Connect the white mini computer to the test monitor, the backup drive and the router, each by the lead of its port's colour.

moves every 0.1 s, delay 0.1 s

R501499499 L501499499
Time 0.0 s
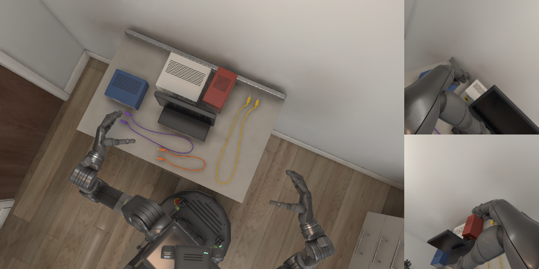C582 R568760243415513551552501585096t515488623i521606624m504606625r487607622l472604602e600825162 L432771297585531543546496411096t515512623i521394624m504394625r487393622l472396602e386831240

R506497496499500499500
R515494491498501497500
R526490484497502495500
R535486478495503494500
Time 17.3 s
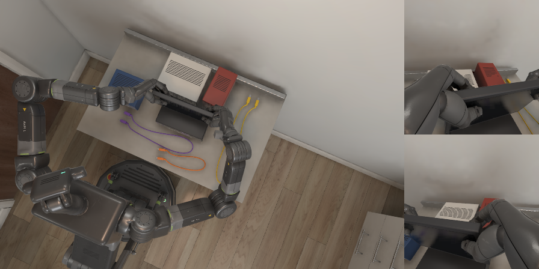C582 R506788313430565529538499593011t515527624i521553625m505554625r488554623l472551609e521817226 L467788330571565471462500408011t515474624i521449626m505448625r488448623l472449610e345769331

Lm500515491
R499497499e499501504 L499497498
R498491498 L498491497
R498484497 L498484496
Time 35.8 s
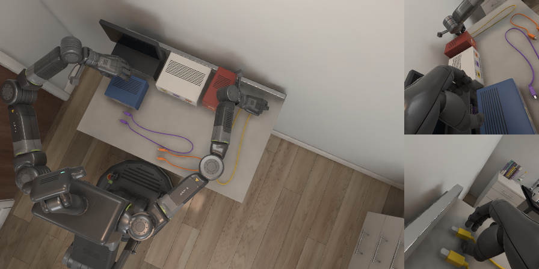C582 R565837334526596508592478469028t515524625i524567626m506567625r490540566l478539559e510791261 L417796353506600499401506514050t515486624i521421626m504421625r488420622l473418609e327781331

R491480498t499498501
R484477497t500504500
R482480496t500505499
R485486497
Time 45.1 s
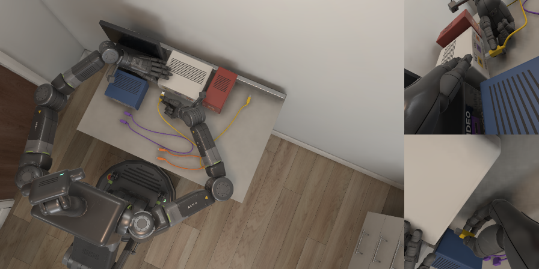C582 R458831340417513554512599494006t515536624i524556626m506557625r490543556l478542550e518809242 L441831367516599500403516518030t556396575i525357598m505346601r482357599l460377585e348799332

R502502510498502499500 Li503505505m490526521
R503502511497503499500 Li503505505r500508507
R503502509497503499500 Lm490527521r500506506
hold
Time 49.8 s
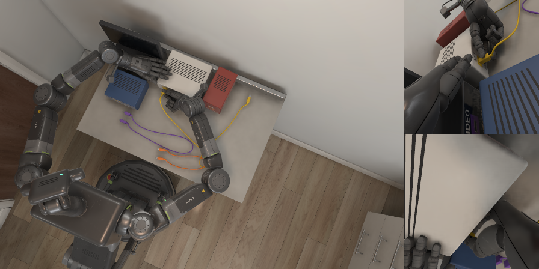C582 R461831347420522557514597483006t513537623i524557626m507558625r490543556l478542550e515806250 L441831367516599500403516518031t556396575i527356596m504345600r483355597l460377585e348799332

R500501501 Lr499502502
Lm492530524
hold
Li499505505
hold
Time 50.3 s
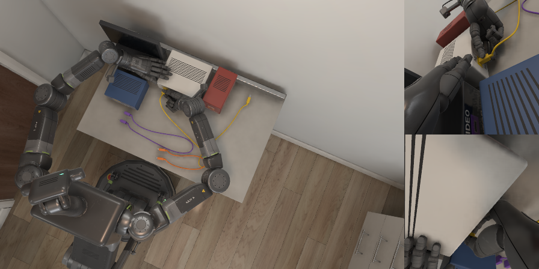C582 R461831347421522557515597483006t514537623i524557626m507558625r490543556l478542550e515806250 L441831367516599500403516518031t556396575i527356596m504345600r482355597l460377585e348799332

hold
Lm492531524
Rt509551462i493470483m498473483 Li499505506
Rt504535482i496481492m498482491
Rt500507498i499496499m500497499
R500501502t501499500i499501500m503500500
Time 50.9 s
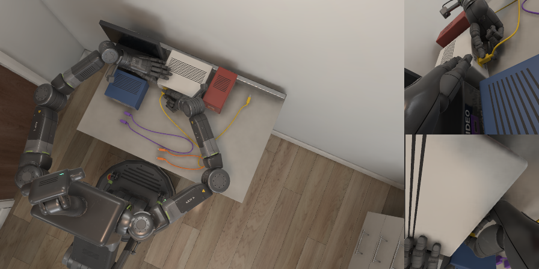C582 R460831347420522556515597483008t514536624i525557626m501559626r490543556l478542550e515806250 L441831367516599500403516518031t556396575i527356596m504345600r482355597l460377585e348799332

Rt500499500i499501500m505501500
Rt499499499i499502499m501501499 Li499506506
Rt500499499i500502499m500502499 Lr500502503
R504500500t500494499i500507499m500507499r500498502l500499502
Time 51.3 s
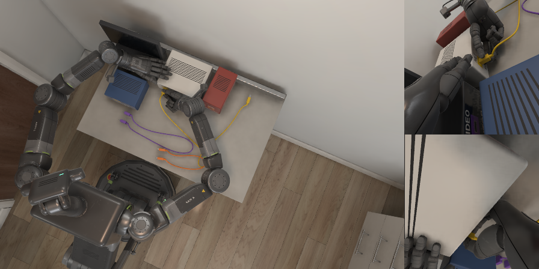C582 R460831347420522557515597483012t513533623i524560626m506561625r490543556l478542550e515806250 L441831367516599500403516518031t556396575i527356596m504345600r482355597l460377585e348799332

R510498494499500500500t501493501m500509500r500499504l500499503 Lm493531524
R515492490498500497500t501496501m500509500r500497505l501498506 L497519503r500501501
R512477489495500491500t501499501r500499506l500499503 L498514501
R505462492494500486500m500501500 L498508500
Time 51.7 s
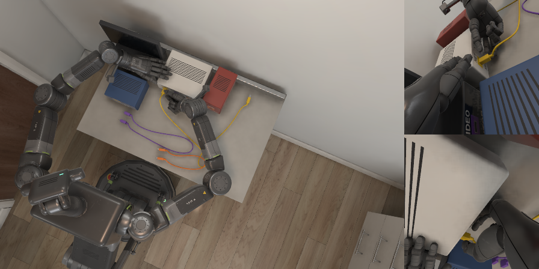C582 R464829345421525556517597482026t514527624i524566625m506570625r490540561l478540555e516805248 L441831367516599500403516518030t556396575i527357597m504346601r482355598l460377585e348799332

R498453494493500484500m500496500r500501503l500500502 L498503499
R496453495492500483500i499499500m500495500r500500502 L498499499i499504504m493528521
R495454495492500483500r500500502 L498495500i500501502r500499499
R495458495493500485500l500500502 L497491500i501497497m495525517
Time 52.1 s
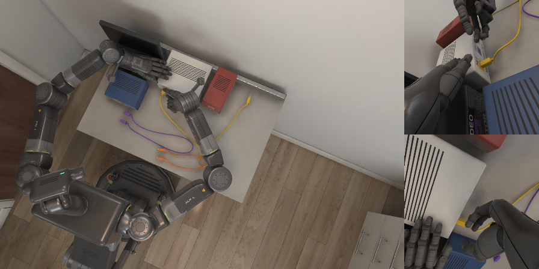C582 R464810342430549552540587471023t515528624i523565625m506566625r490541565l478540557e514788255 L442827366511599500402511518024t556396575i526362602m502353609r482356598l460377585e350796333

R496467495495500488500 L497488500i501496495m496524516e507483501
R497477496496500492500 L496485498i501496496m497519512
R498489498498500496500l501499501 L496481494499500505500m499513507
L495477486498501504500i500499499m500505503
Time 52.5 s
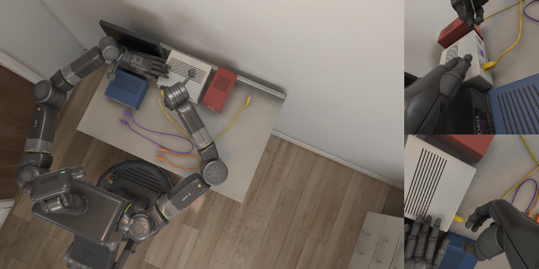C582 R464801340437560549550580466023t515528624i523565625m506566625r490541566l478539559e511779259 L441822366506600499402507516017t556396575i527356597m497373623r482355597l460377585e350791333

L494471475497502503500m504491495
L492466472498500501500m506481488
L489462478501498498500i500501500m506481487
L487464488503496497500m504487490e481484500
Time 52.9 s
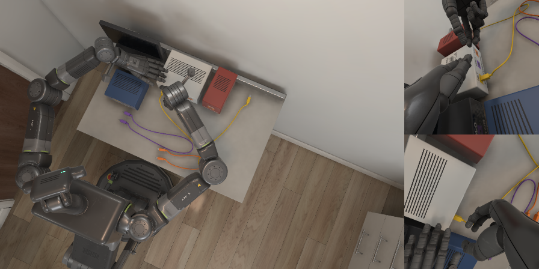C582 R464801340437560549550580467023t515528624i523565625m506566625r490541566l479539560e511779259 L438809357505600498402506516024t556396575i526359600m503356612r482355597l460377585e346786333

L485476495502498499500i500501500m502493493
L487489498501500502500i501496495m500496496
L493497499m500496496
L498498499500501501500
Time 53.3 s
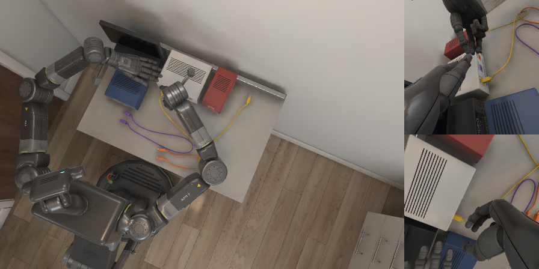C582 R463801340437560549550580467023t515528624i523565625m506566625r490541566l479539560e511779259 L433803356505600500401505515027t555396575i527360602m504349605r482355597l460377585e341782333

Li500496495m500496495
Lm500498497
Lm500500499
hold
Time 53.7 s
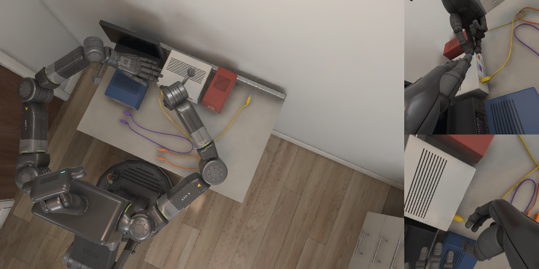C582 R464801340437560549550580467023t515528624i523565625m506566625r490541566l479539560e511779259 L434803356505600500401505516029t555396575i526359600m504346601r482355597l460377585e342782333

R499499498 Li500501500
R499498497 Li500497496
R499498497
hold
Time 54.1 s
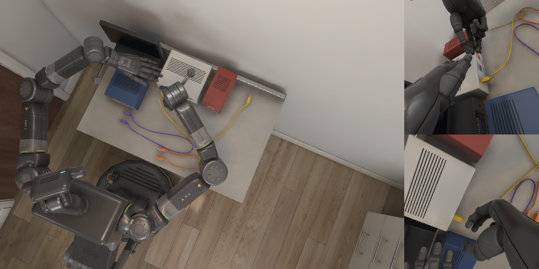C582 R463801340437560549550580467023t515528624i523565625m506566625r490541566l479539560e511779259 L434803356505600500401505516028t555396575i526360601m504347602r482355597l460377585e342782333

hold
Li500501500
Li501497497
R495497496500500498500i500501500
R486493489501499494500e498490501
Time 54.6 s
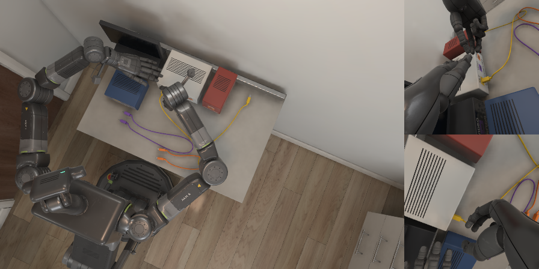C582 R463801340437560549550580467023t515528624i523565625m506566625r490541566l479539560e511778259 L434803356505600500401505516028t555396575i526359601m504347602r482355597l460377585e342782333

R475488481502498490500e495483503 L499499499i500500499
R466486476503496485500 Li500500499
R463486476504494483500 Li500500499
R466490482504491482500 Li500497496
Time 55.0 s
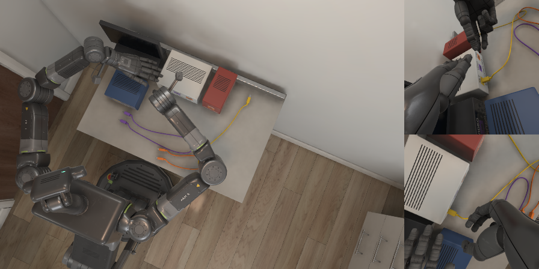C582 R454797333445568549563572471023t515528624i523566625m506566625r490541566l479539560e508771260 L434803356505600500401505516028t555396575i527360601m504347602r482355597l460377585e342782333

R470495488504488483500e483478511
R474498493503487484500e483474508
R476500495503486484500e482478509
R478499496503486485500e482484510
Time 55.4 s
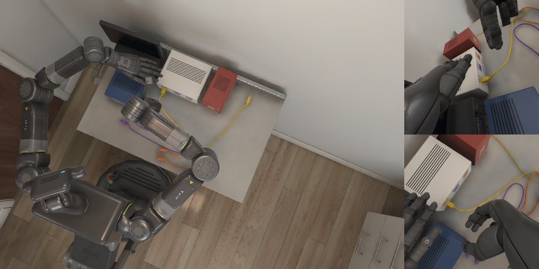C582 R443796328454577545581557486023t515528624i523566625m506566625r490541566l479539560e501762264 L433803356505600500401505516028t555396575i526360601m504347602r482355597l460377585e342782333

R479501497503485485500e482485509
R480502498503485485500e482479505
R480504498503485485500e481480505
R480504497503485486500
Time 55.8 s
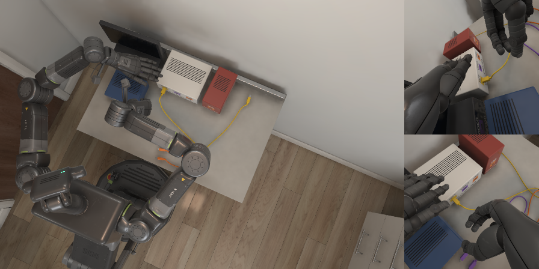C582 R436797328461583540591541503023t515528624i523566625m506566625r490541566l479539560e496757267 L433803356505600500401505516028t555396575i526360601m504347602r482355597l460377585e342783333

R481506495503484486500
R483507495504484487500
R484509494504484487500
R484511492505484487500
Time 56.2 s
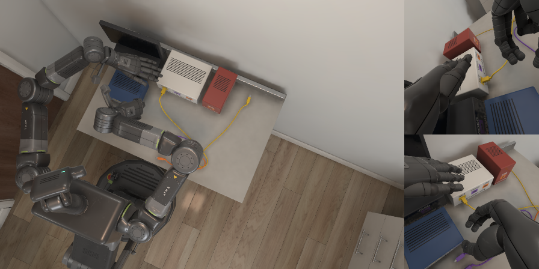C582 R428800326470588537594520527023t515528624i523566625m506566625r490541566l479539560e488752270 L433803356505600500401505516028t555396575i526360601m504347602r482355597l460377585e342783333

R485512490505483487500
R486515488505483488500
R488517487505483489500
R489519485506483490500
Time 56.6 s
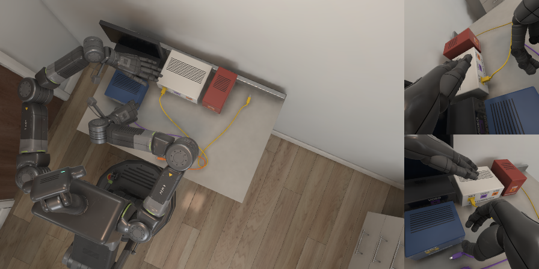C582 R422805323478590537588502548023t515528624i523566625m506566625r490541566l479539560e485751271 L433803356505600500401505516028t555396575i526360601m504347602r482355597l460377585e342783333

R490521483506483490500
R491523481506482491500
R492526480506482491500
R493527479506482492500e499513507
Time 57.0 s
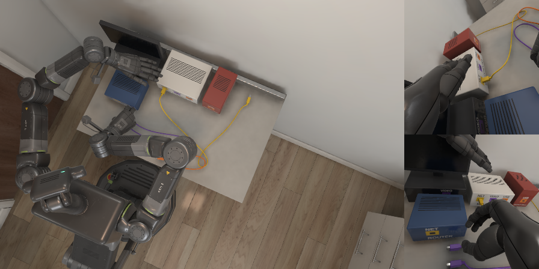C582 R418814316481590539573486567023t515528624i523566625m506566625r490541566l479539560e483753273 L433803356505600500401505516028t555396575i526360601m504347602r482355597l460377585e342783333

R493527479506482492500e498514508
R493527479506482492500e495515509
R494524481506483493500
R495519484505487494500
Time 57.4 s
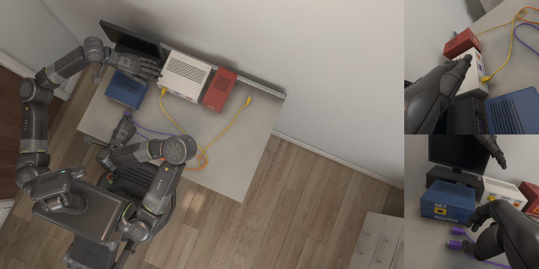C582 R416825309481589542552473581023t515528624i523566625m506566625r490541566l479539560e482758276 L433803356505600500401505516028t555396575i526360601m504347602r482355597l460377585e342782333

R497513489503491496500
hold
R500501498
hold
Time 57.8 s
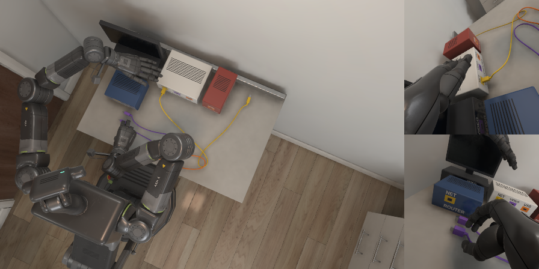C582 R414830306480588543542468585023t515528624i523566625m506566625r490541566l479539560e480759278 L433803356505600500401505516028t555396575i526360601m504347602r482355597l460377585e342782333

hold
R500502509
R499506519500500499500
R499511522
R498513516
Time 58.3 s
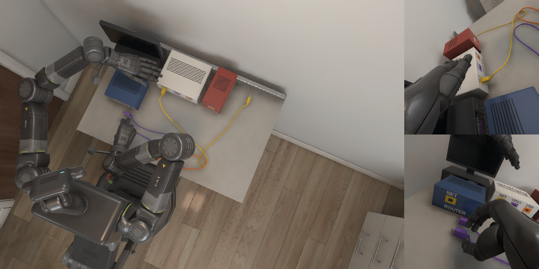C582 R414831310481588543542468585023t515528624i523566625m506566625r490541566l479539560e480761278 L433803356505600500401505516028t555396575i526360601m504347602r482355597l460377585e342782333

R498513509
R497512503
hold
R500502499
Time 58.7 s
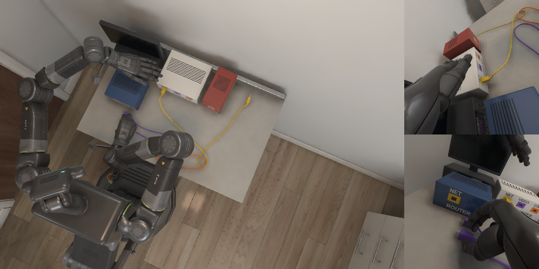C582 R413836314481588543541468585023t515528624i523566625m506566625r490541566l479539560e479764280 L433803356505600500401505516028t555396575i526360601m504347602r482355597l460377585e342782333

hold
Rt500498500
hold
Rt500503500i500496500m500496500
Rt500502500
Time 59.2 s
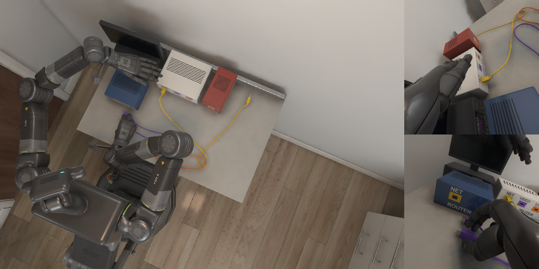C582 R413837314481588543542468585021t515529624i523565625m506565625r490541566l479539560e479765280 L433803356505600500401505516028t555396575i526360601m504347602r482355597l460377585e342782333

R500499499t500502500i500496500m500496500
R500498499t499502500i500496500m500496500
Rt499502501i500496500m500496500
Rt500502501i500496500m500496500
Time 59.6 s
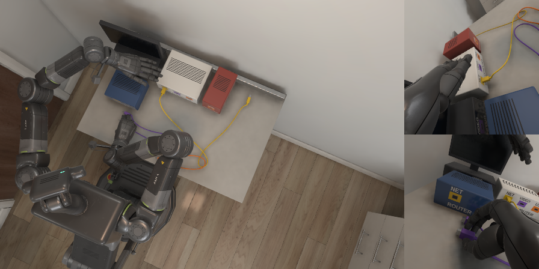C582 R413837314481588543542468585013t515532624i523560625m506559625r490541566l479539560e479765280 L433803356505600500401505516028t555396575i526360601m504347602r482355597l460377585e342782333

Rt500503500i500495500m500495500
Rt500499500i500495500m501500500
Rt501512496i499495498m500496497
Rt504535484i497486493m499485492r500500498l500500498
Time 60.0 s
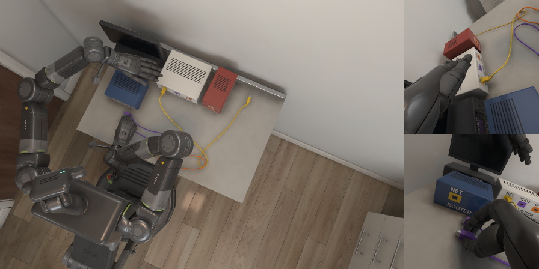C582 R413837314481588543542468585009t515533624i524556626m507557625r490541566l479539560e479764280 L433803356505600500401505516028t555396575i526360601m504347602r482355597l460377585e342782333

Rt508550467i495477487m498476485r500500497l501500497
Rt509552463i495473485m497474483
Rm497473482r500500497l501501497
Ri494473484r500500497
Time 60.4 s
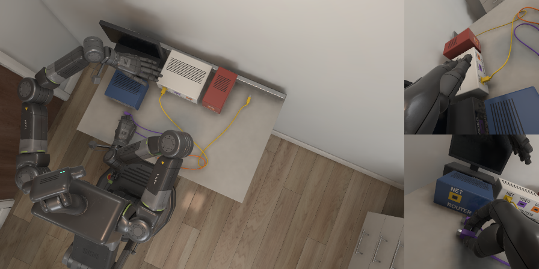C582 R413837314481588543542468585005t514537623i523556625m506557624r490540562l479539556e479765280 L433803356505600500401505516028t555396575i526360601m504347602r482355597l460377585e342782333

Ri495472484r500500497l500500498
Rr500500497l500500498
hold
Rr500501497l500501498
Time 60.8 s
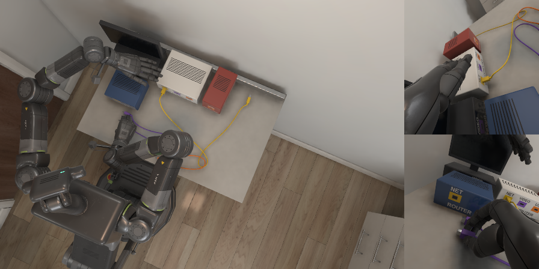C582 R413837314481588543542468585005t514536623i523556625m506556624r491541558l479540553e479765280 L433803356505600500401505516028t555396575i526360601m504347602r482355597l460377585e342782333

hold
R501499499
Rr499501499l500501499
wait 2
R501486499r500501499 L506489499499498500500
R502474499500500501500 L512478498499495500500
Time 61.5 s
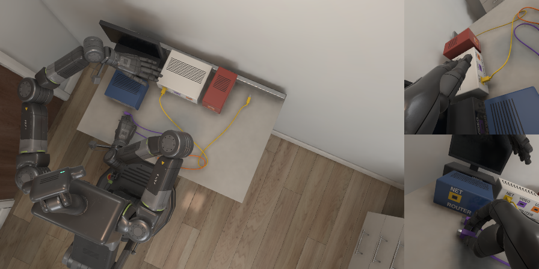C582 R413836314481588543542468585005t514536623i523556625m506556624r490542556l478541551e479764280 L434802356505600499401505515028t555396575i526360601m504347602r482355597l460377585e342782333

R507464501498503506500 L519463498499492500500
R512463503495507512500 L524454497498490500500
R515465506493510516500 L529449498498488500500e532465491
R516471507493510516500 L529453497497486500500e532464489
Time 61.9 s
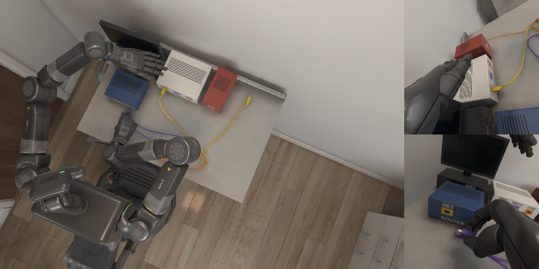C582 R417822316473588540552478583005t514536623i523556625m506556624r490543556l478541551e489757272 L442786356505600497400505502028t555396575i526360601m504347602r482355597l460377585e352772331

R516473507493510516500 L526463498497483500500
R516473507493511517500 L521477497496481500500
R515473506493511517500 L516497497497480500500
R516473507493511517500 L514515497498480500500
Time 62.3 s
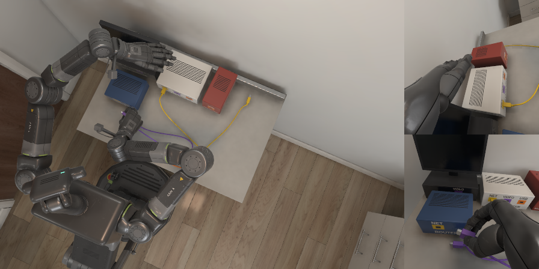C582 R423812318459584536566500575005t514536623i523556625m506556624r490543556l478541551e500757263 L452776355506600493403504477028t555396575i526360601m504347602r482355597l460377585e360763328

R516474507493510516500 L514534497500481500500
R516474507493511517500 L516546496501482501500
R515475507493511517500e514500482 L518552496503485501500e502515503
R516477506493511517500 L518553496504487501500e506516503
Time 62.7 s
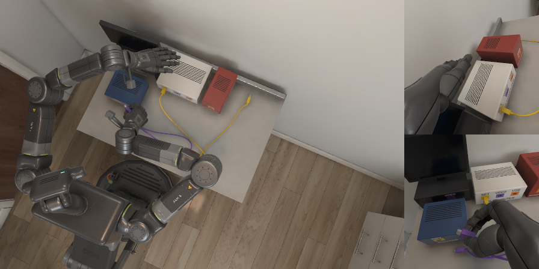C582 R428803321447577536573519566005t514536623i523556625m506556624r490543556l478541551e505757257 L457790354506600495410503457028t555396575i526360601m504347602r482355597l460377585e359767329

R518485506493510516500 L517555497504489501500e509516502
R519497505493510516500 L516554497504490501500
R520507505493511516500 L513549498503492501500
R521514505492511517500 L508544498502495500500
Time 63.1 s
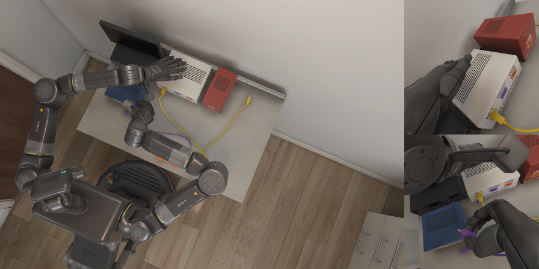C582 R435799324435566537574545550005t514536623i523556625m506556624r490543556l478541551e513761250 L464814354504600502418505443028t555396575i526360601m504347602r482355597l460377585e364774330

R522515505493511517500 L503534498501497500500
R522516505493511517500 L500525499
R521515504493510516500 L499517499
R521516504493510516500 L498515499
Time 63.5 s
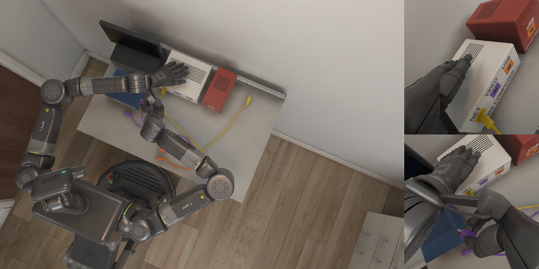C582 R444805326427554541568565534005t514536623i523556625m506556624r490543556l478541551e519770244 L466826354504600503420505441028t555396575i526360601m504347602r482355597l460377585e364780331

R521515505493511516500 L498513499e499505500
R521516505493511516500 L498513499m500501501
R521516505493510516500 L497516499i501498496m500501502
R521517505492510517500 L497519499i501498497m500501502
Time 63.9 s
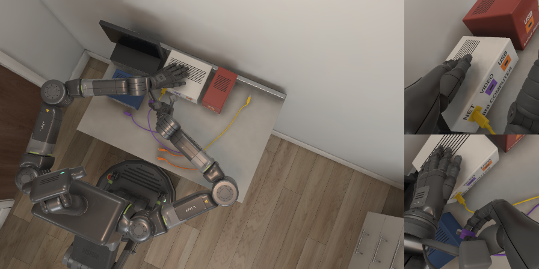C582 R452811328422542548555582518005t514536623i523556625m506556624r490543556l478541551e522778239 L465829353507600504420508441031t555396575i526357597m504344598r482354597l460377585e363782331

R521516506492511517500 L498522499i501499498
R521516506493511517500 L498524499m500505507r500502502
R522516506493511516500 L498522500i501503503m500507508
R523516506493510516500 L498519500i501504503m501509511r500505505
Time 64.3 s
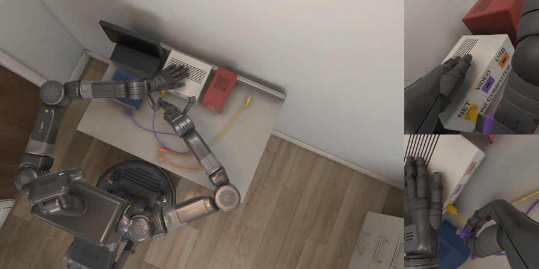C582 R460817330422529555536593502005t514536623i523556625m506556624r490543556l478541551e525785234 L465832353511599508420514442035t555396575i526353593m504341594r482351592l460377585e361785331

R523517506493510517500 Li502505504m501510512r500505505
R521518506493510516500 Lm501509510
R518518507494509513500 Li502504503m501510512r500505506
R514519508495506510500 Li502503502r500505507
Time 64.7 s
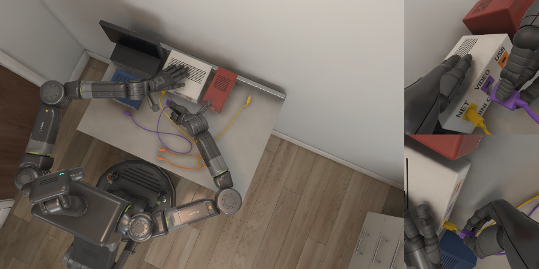C582 R469824333425518564515598490005t514536623i523556625m506556624r490543556l478541551e526791231 L465832353512599508420515442035t555396575i527353591m504341593r482351591l460377585e361785332

R509519508498504506500 Li502504504m501511514r500506508
R505517507e499505503 Li502505505m501513515
R502510505500500500500 Li502505506m501514516r500507509
R501504503 Li501505507m501515517r500508509
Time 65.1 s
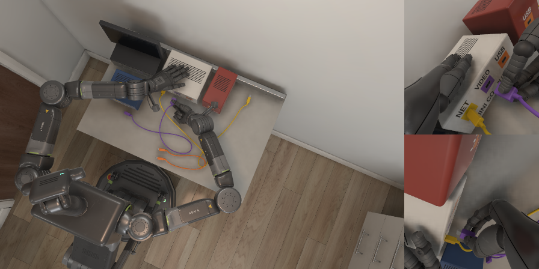C582 R471830335426515566509599488005t514536623i523556625m506556624r490543556l478541551e525793232 L465832353512599509420515441034t555396575i527354591m504341594r482351592l460377585e361785332

Li501505507m501515517r500508510
Li501506507m501516518r500509511
Rt510550464i495471483 Li501506507m501516518r500509511
Li501506507m501517518r500511512
Li501506507m501518519r500510511
R500500503 Li501506508m501519520
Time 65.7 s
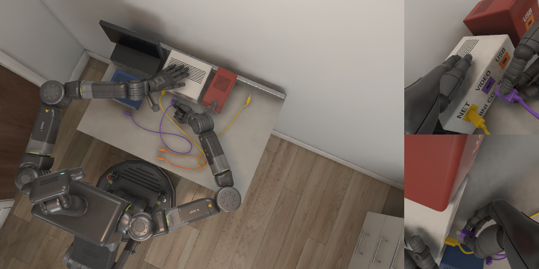C582 R471830335426516565510599488005t515536623i523556625m506556624r490543556l478541551e525793232 L466831354512599509420515442032t555396575i527355594m504343597r482353595l460377585e361785332

Li501506508m501520520r501510511
Lm501521520
Li501507508m501520520
Lm501521520
hold
R501500502500501500500
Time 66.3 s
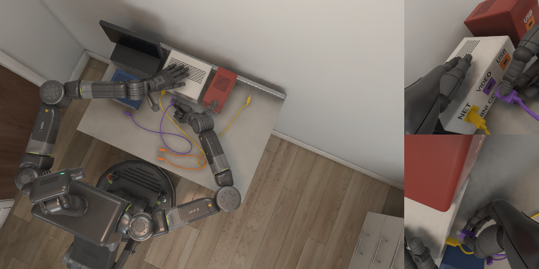C582 R471830336426516565510599488005t515536623i523556625m506556624r490543556l478541551e525793233 L466831354513599509420516442031t555396575i527357597m504344600r482355597l460377585e361785332

R501500505501502498500 Li501506506r501509509
R501500507502503497500
R501501507502504497500
R501501506502504498500 Lm502521519r501509508
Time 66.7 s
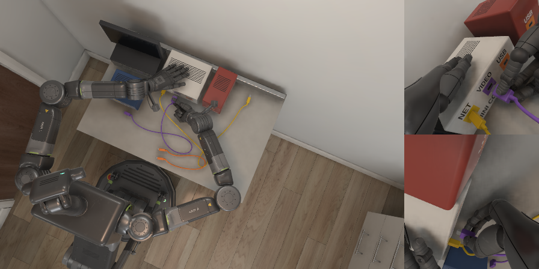C582 R472831338429516568512599489005t515536623i523556625m506556624r490543556l478541551e525793233 L466831354513599509420516442031t555396575i527357597m504345600r482355598l460377585e361785332

hold
R500500502500501499500 Lm502522519r501510509
Lm501523520
Li500505505m501524520r501510509
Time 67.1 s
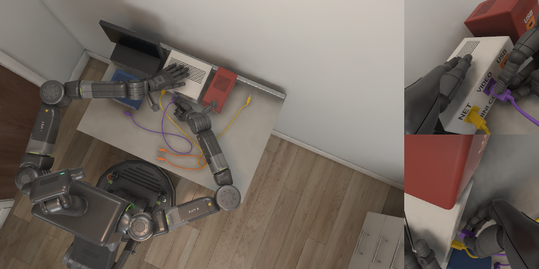C582 R472831339431517570514599490005t515536623i523556625m506556624r490543556l478541551e525792234 L466831354513599509420516442030t555396575i527357598m504345600r482356598l460377585e361785332

hold
R500500500498501500500 Lm501524520r501510509
R500501500496502500500 Lr501511510
R500501500496502500500 Lm502524520
Li500504504m502525520
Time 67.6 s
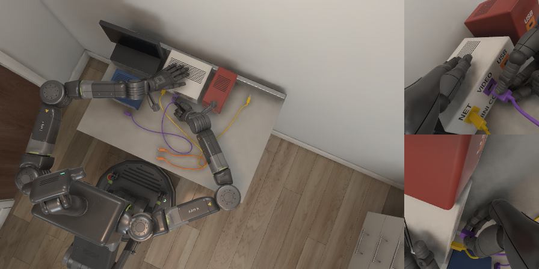C582 R472831339432519571513598487005t515536623i523556625m506556624r490543556l478541551e525792234 L466831354513599509420516442030t555396575i527358598m504346601r482357598l460377585e361785332

Lr501510510
Lm502525521
hold
Lm502526521r501508508
Lm502526521
R499499502501499502500 Lr501508508
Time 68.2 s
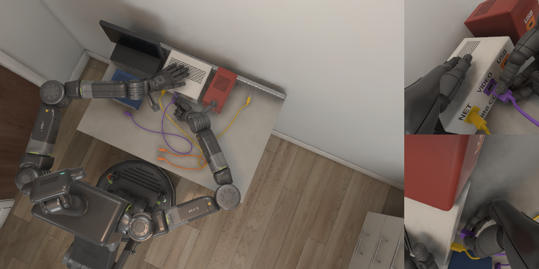C582 R472831338432520571513598485005t515536623i523556625m506556624r490543556l478541551e525792234 L466831354513599509420516442030t555396575i527358598m504346601r482356598l460377585e361785332

R500499503502498504500 Lm502526522
R501499505 Li500503504r501507508
R502499506t509550465 Lm502527522
R502499506501500502500 Li500503504
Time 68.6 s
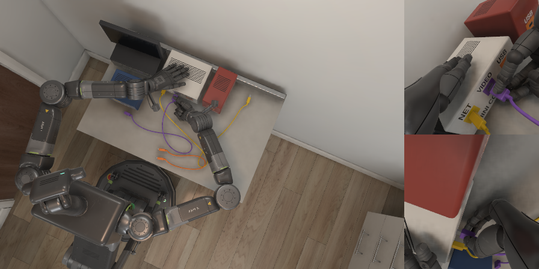C582 R472831340430516570510599487005t515536623i523556625m506556624r490543556l478541551e524793235 L466831354513599509420516442030t555396575i527357597m504345600r482356598l460377585e361785332

R502500505502501503500 Lm502528523r501508508
R502499505501501499500 Li500502503r501509509
R501498505499501494500 Lr501509508
R501498505499501496500 Lr501508508
